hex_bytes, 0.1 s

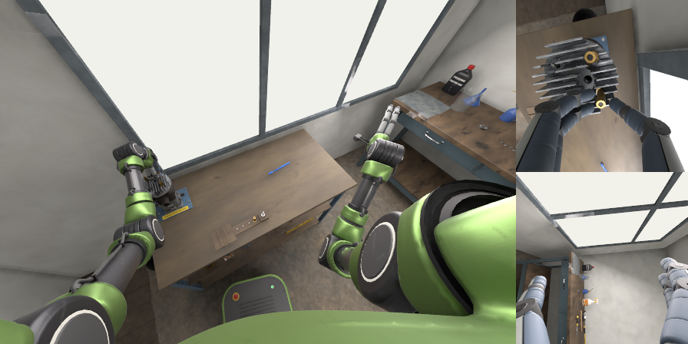R 488 493 561, 46 0 89, 0 -100 0, 126, tips 0 -87 139, 12 86 140, -12 85 140. L -505 754 522, 0 100 0, -19 0 98, 20, tips 0 19 145, 12 -19 146, -12 -18 147. Base. Camera 1029, 0 82 57, 100 0 0

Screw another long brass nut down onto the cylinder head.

80080080080080080000F800800800800800800800800800800800800800802857E83800800800800800800800800800800800800
